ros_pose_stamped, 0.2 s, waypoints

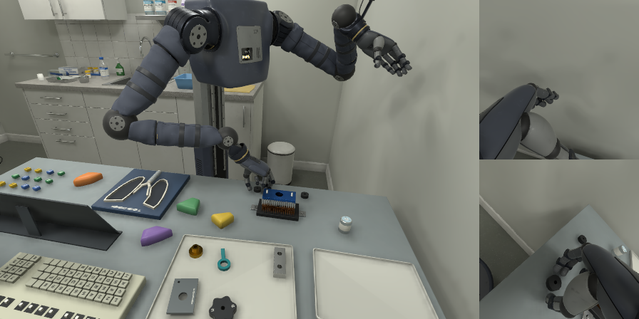R 279 -132 20, 0 0 -100, 71 70 0, 37, tips 15 21 124, 24 72 125, 6 73 125, -10 40 66, -21 40 59. L 532 182 420, 60 -45 -66, -50 -86 13, 96, tips 15 12 123, 21 -106 124, 4 -106 125, -13 -107 122, -28 -104 102. Base. Camera 758 -741 535, -60 65 -46, 73 68 0
right_pose: {position: {x: 0.2790, y: -0.1317, z: 0.0197}, orientation: {x: 0.386, y: 0.922, z: -0.001, w: 0.002}}
right_gripper: {position: 0.0366}
right_thumb: {thumb_x: 0.0151, thumb_y: 0.0210, thumb_z: 0.1241}
right_index: {index_x: 0.0238, index_y: 0.0722, index_z: 0.1252}
right_middle: {middle_x: 0.0063, middle_y: 0.0729, middle_z: 0.1248}
right_ring: {ring_x: -0.0098, ring_y: 0.0403, ring_z: 0.0659}
right_little: {little_x: -0.0212, little_y: 0.0396, little_z: 0.0588}
left_pose: {position: {x: 0.5315, y: 0.1824, z: 0.4199}, orientation: {x: 0.887, y: -0.212, z: 0.375, w: 0.164}}
left_gripper: {position: 0.0960}
left_thumb: {thumb_x: 0.0150, thumb_y: 0.0120, thumb_z: 0.1231}
left_index: {index_x: 0.0211, index_y: -0.1056, index_z: 0.1242}
left_middle: {middle_x: 0.0040, middle_y: -0.1062, middle_z: 0.1253}
left_ring: {ring_x: -0.0126, ring_y: -0.1069, ring_z: 0.1215}
left_little: {little_x: -0.0281, little_y: -0.1044, little_z: 0.1022}
base: {forward: 0.0000, left: 0.0000, turn_left: 0.000}

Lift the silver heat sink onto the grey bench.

right_pose: {position: {x: 0.2795, y: -0.1297, z: 0.0641}, orientation: {x: 0.551, y: 0.835, z: 0.000, w: 0.001}}
right_gripper: {position: 0.0411}
right_thumb: {thumb_x: 0.0151, thumb_y: 0.0177, thumb_z: 0.1242}
right_index: {index_x: 0.0237, index_y: 0.0756, index_z: 0.1252}
right_middle: {middle_x: 0.0063, middle_y: 0.0756, middle_z: 0.1248}
right_ring: {ring_x: -0.0098, ring_y: 0.0398, ring_z: 0.0658}
right_little: {little_x: -0.0211, little_y: 0.0391, little_z: 0.0594}
left_pose: {position: {x: 0.5310, y: 0.1827, z: 0.4200}, orientation: {x: 0.887, y: -0.212, z: 0.376, w: 0.164}}
base: {forward: 0.0000, left: -0.0002, turn_left: 0.000}
